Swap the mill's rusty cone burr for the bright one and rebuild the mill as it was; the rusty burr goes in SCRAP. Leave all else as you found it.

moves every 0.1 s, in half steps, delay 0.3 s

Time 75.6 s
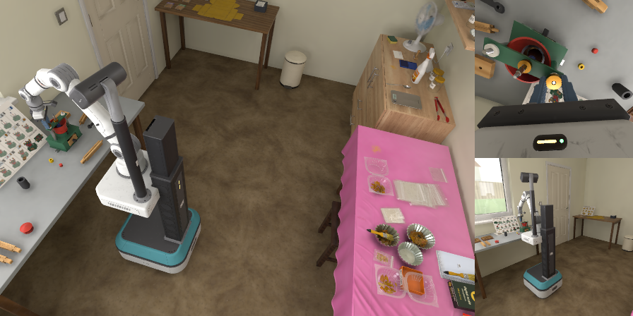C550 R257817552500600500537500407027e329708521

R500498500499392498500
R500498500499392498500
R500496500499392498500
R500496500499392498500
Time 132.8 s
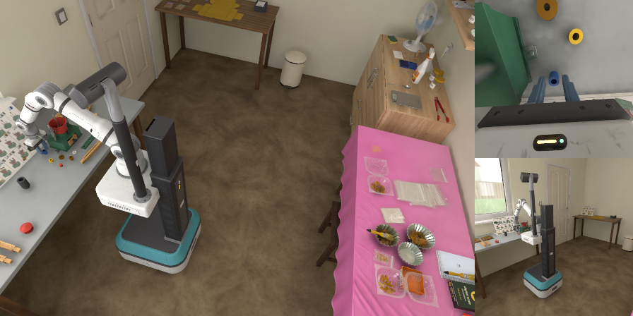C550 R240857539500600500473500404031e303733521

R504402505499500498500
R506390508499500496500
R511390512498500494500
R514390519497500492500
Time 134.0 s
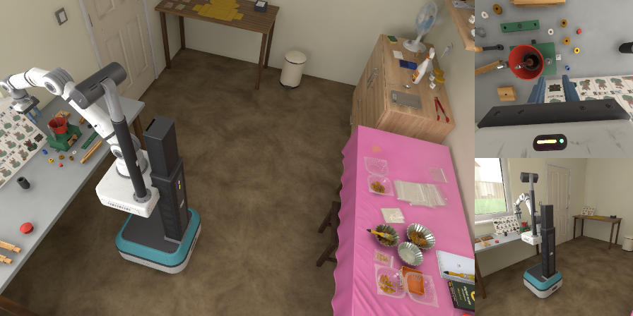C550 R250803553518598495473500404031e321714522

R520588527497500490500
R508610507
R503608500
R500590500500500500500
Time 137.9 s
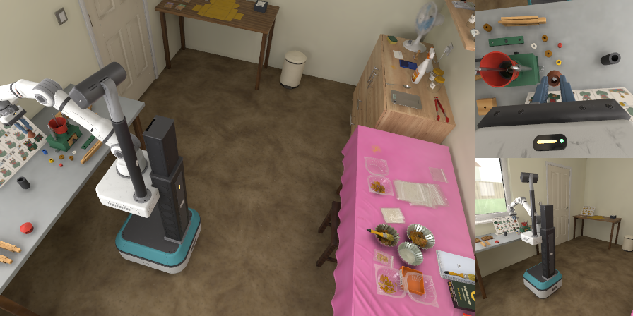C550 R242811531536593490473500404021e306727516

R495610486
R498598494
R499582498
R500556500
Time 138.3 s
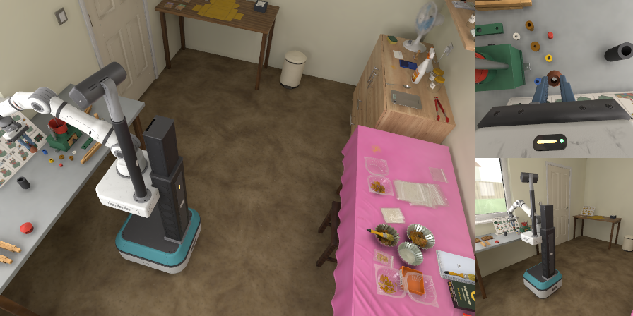C550 R238834525536593490473500404021e298738514

R500532500
R501512502
hold
hold
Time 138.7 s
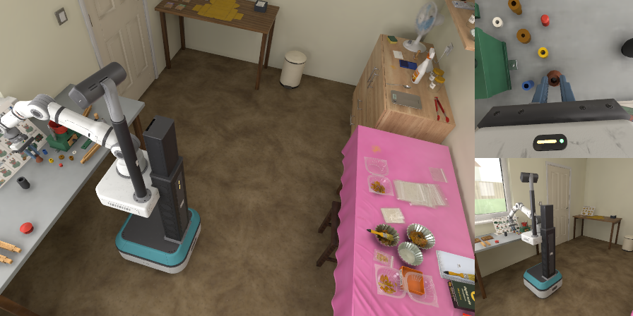C550 R238852524536593490473500404021e294747515

hold
R500500500500500500510
hold
hold
hold
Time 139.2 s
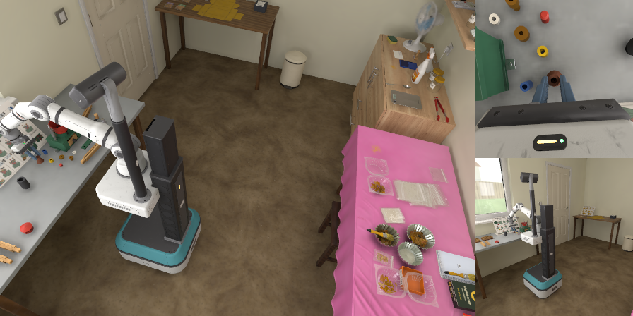C550 R238854524536593490473500404021e293748515

hold
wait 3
R500478500
R500452500
R504420502
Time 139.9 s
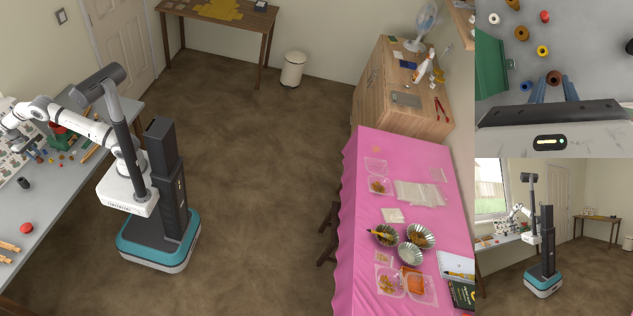C550 R238854524536593490473500404031e293748515

R508400507
R514390515
R518392521
R527398533
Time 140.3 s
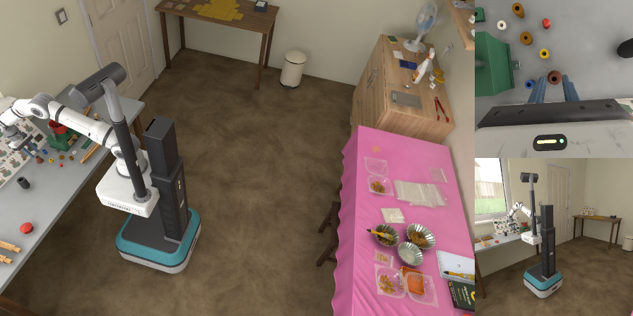C550 R238845524536593490473500404031e296743515

R536406545
R547422560
R555438571
R563460578
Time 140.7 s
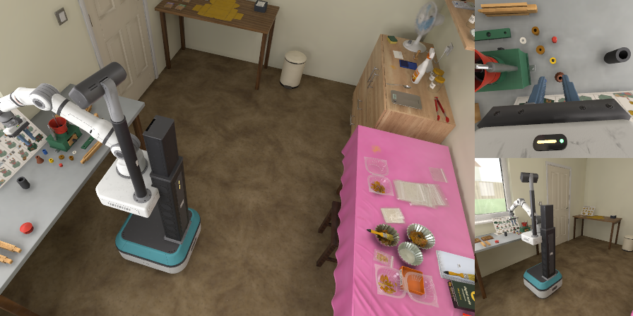C550 R242822528536593490473500404031e304730516

R567476584
R570494588
R569508586
R567520584
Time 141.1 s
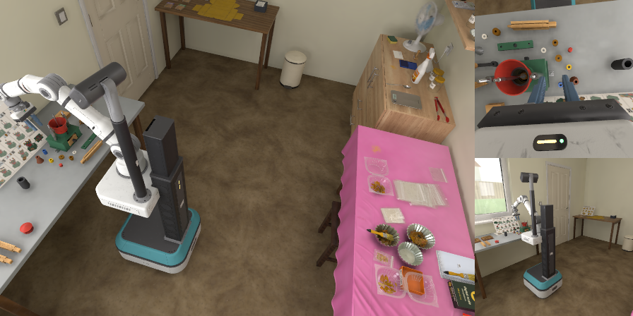C550 R253809543536593490473500404031e314720521

R567526584
R565534584
R563540582
R564546580
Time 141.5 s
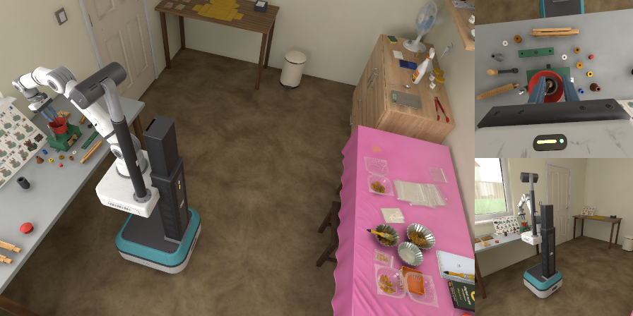C550 R267810561536593490473500404031e321716529

R563548578
R560552578
R559556576
R559560573
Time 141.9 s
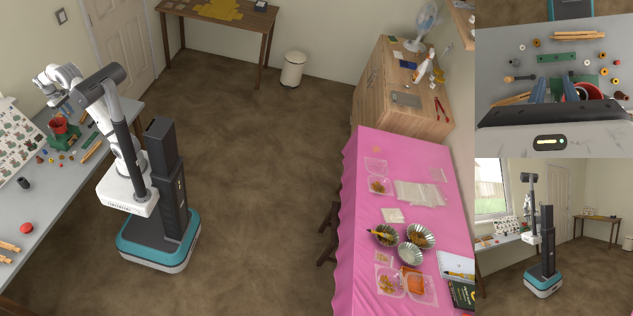C550 R281818579536593490473500404031e326717538

R557564570
R553568568
R549570563
R537562547
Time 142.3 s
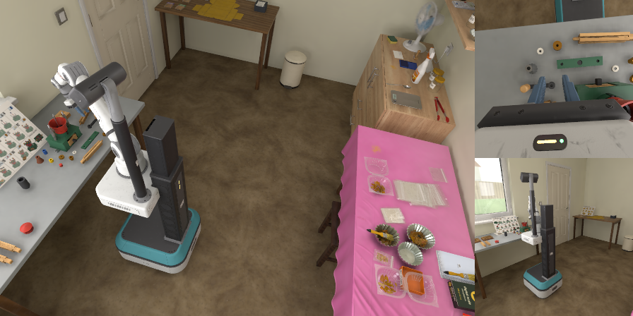C550 R293830595536593490473500404031e328723549

R523548528
R511526512
R504508505
R500500500
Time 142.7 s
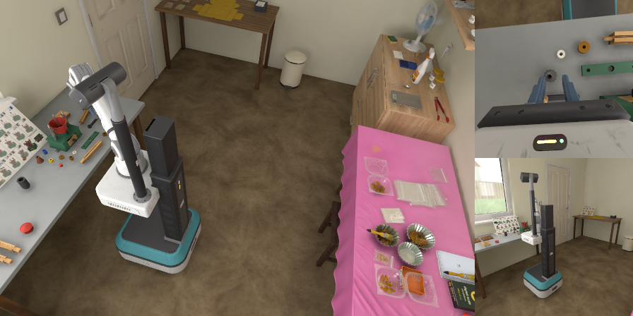C550 R303844608536593490473500404031e330731560

hold
hold
hold
R500506500500528500500
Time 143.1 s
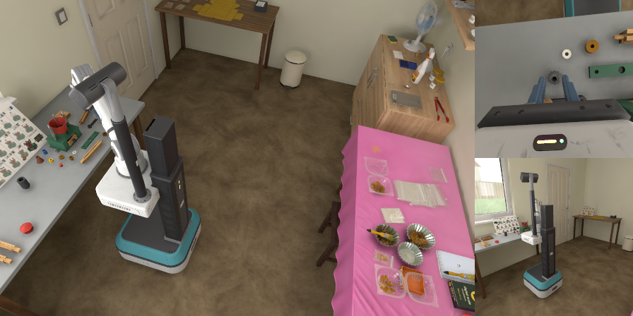C550 R305848610536593490473500404031e330733562

R500512500500554500500
R501520502500562500500
R502522499500556500500
R502520499500534500500
R500516500500512500469
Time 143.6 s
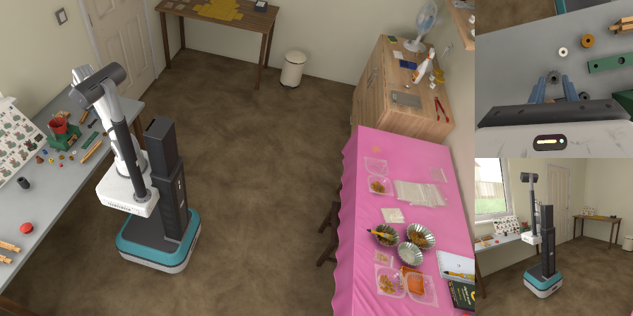C550 R305849610534593483455500411031e330736564

R500510500
R500504500
hold
hold
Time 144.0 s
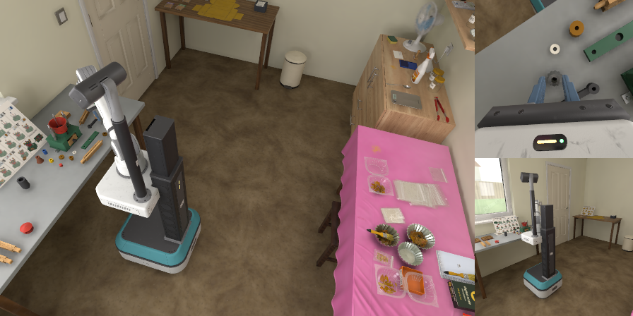C550 R305853610528593475433500425031e331739567

hold
R500480500
R500456500
R498426497
R495406496
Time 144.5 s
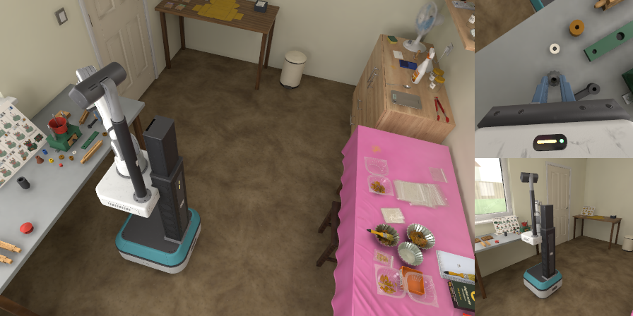C550 R305854610528593475434500425021e331740567

R490394493500498500500
R486394488500496500500
R480396483500494500500
R473398477499494498500
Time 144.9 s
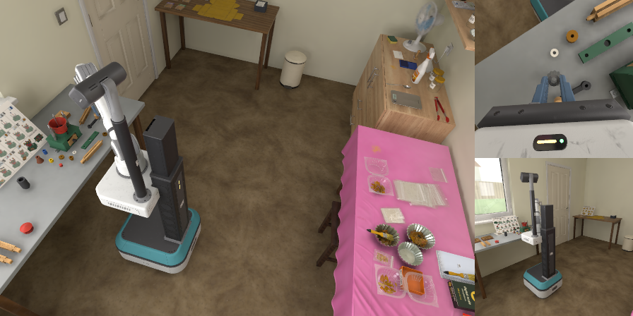C550 R304840609528593476434500425021e334732563

R465402473499492498500
R461408467500490500500
R451414461498486501500
R445420456498486501500
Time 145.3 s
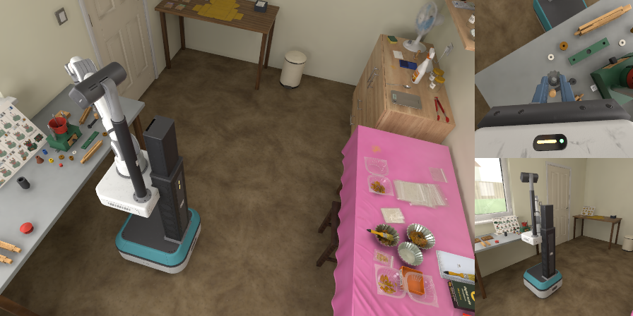C550 R300818606529593477437501423021e336722555

R439430451500484500500
R434438447500484500500
R430448442500482500500
R425460439499480498500
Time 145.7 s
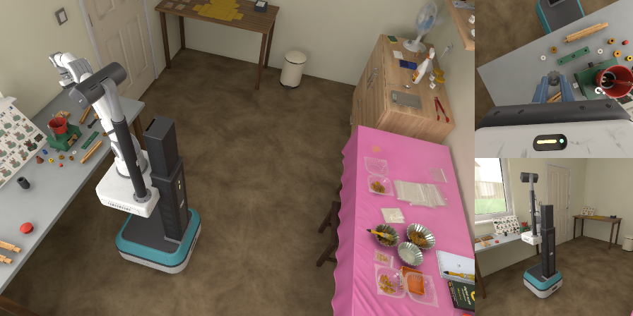C550 R290800598531593479444500417021e334717547

R422472436499480498500
R420482435500480500500
R421496437498480501500
R425510439498480501500
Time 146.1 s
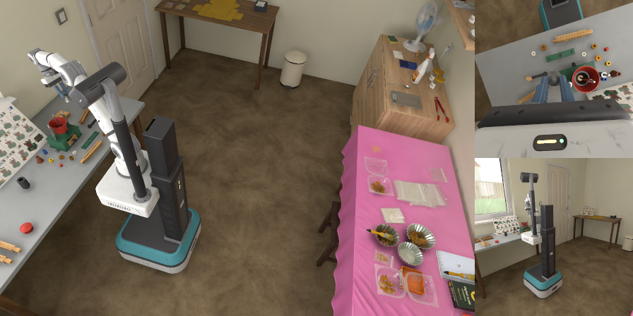C550 R276788586534593484455500411021e328716540

R444524454500486500500
R467528472500492500500
R487518490
R496506498
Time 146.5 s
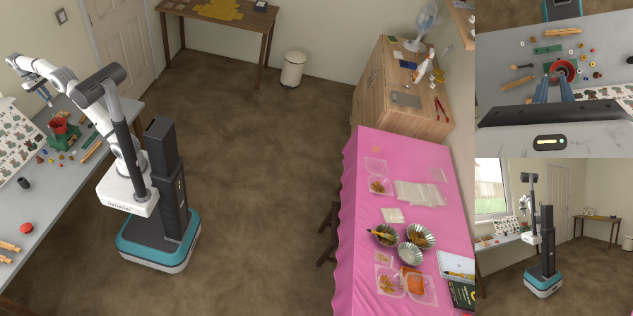C550 R259787572536593488469500405021e318721534

R500500500
hold
hold
hold
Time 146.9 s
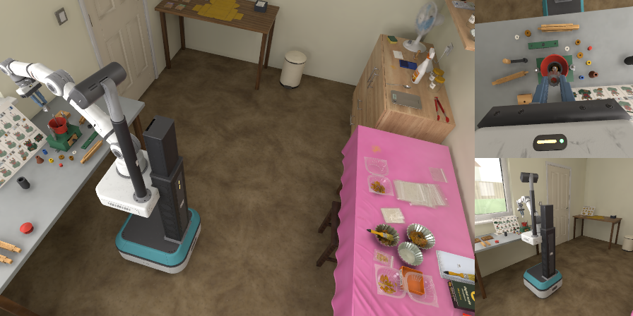C550 R254791568536593490473500404021e315724533

R512502496
R524506492500498500500
R533508491
R530512490
R518526494
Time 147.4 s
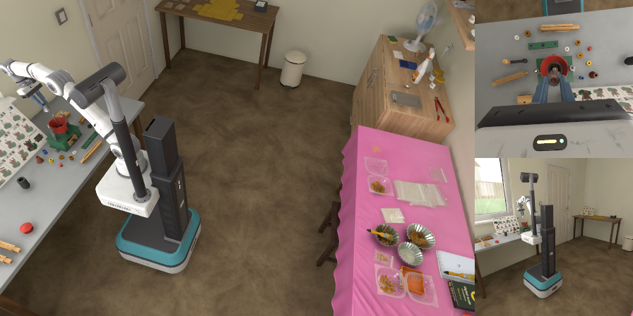C550 R256792568536593490473500404021e316723532

R506538498
R500540500
R500532500
R502516499
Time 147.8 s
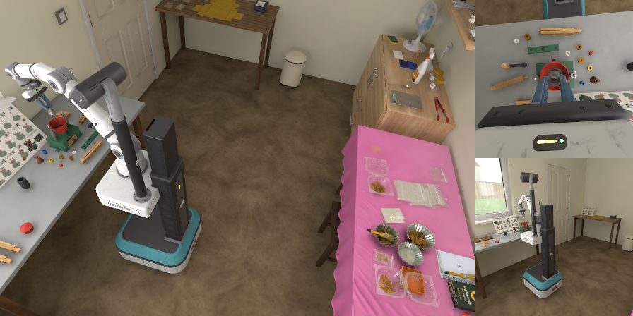C550 R261796566536593490473500404021e319719531

hold
hold
hold
hold
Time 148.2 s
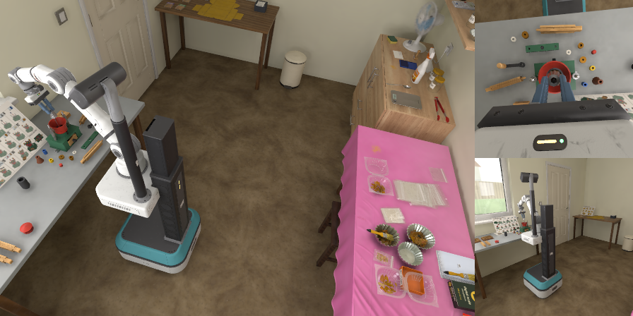C550 R261802566536593490473500404021e318720531

R506502498504500512500
R512506496507500522500
R513504498506500518500
R504508499
R497514500
R497512500499500498500
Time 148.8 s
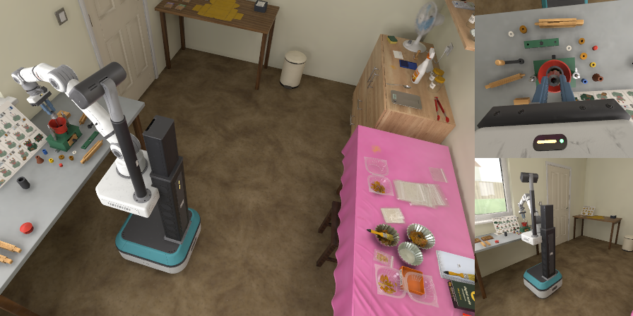C550 R262803566527596493473500404021e322716530

R496508501496500488500
R490510503495500479500
R490510503495500484500
hold
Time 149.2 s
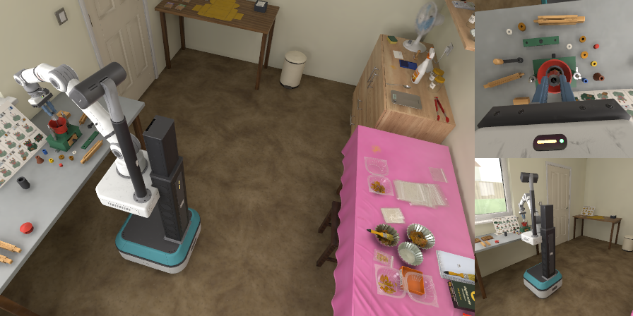C550 R262805566527596493473500404021e323715529

hold
hold
R498524501
R498550501
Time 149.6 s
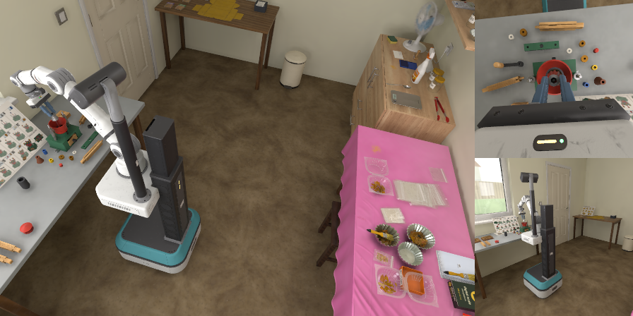C550 R261807566536593490473500404021e317721532

R500570500
R500574500
R502560499
R500540500
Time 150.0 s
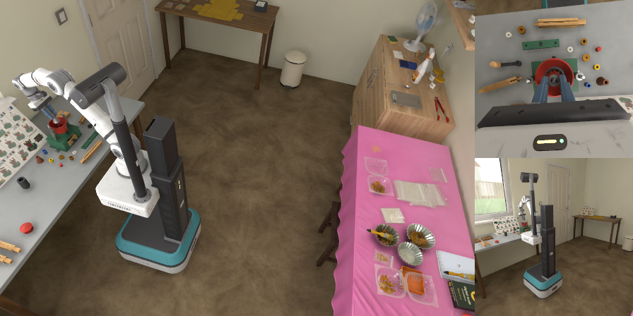C550 R261814567536593490473500404021e316723532

R500518500500500500500
hold
hold
hold
